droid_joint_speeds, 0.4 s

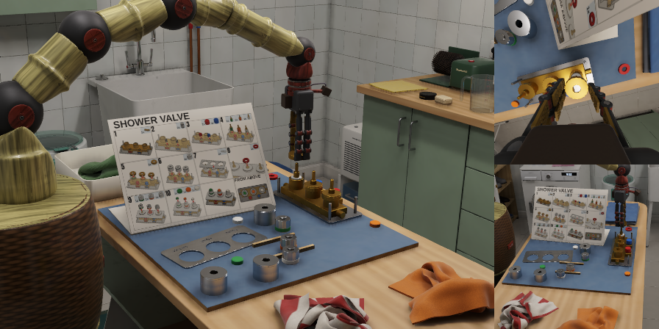R joints -9 50 15 50 0 64 -164, 814 131 153, 1 0 -100, 12 99 0, 50. Torso joints 329. Base. Camera -146 -1507 755, 42 85 -32, 90 -44 1

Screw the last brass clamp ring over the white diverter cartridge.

[0.00, 0.02, -0.01, -0.02, 0.00, 0.01, -0.02, 0.69, 0.000, 0.000, 0.000, 0.000]
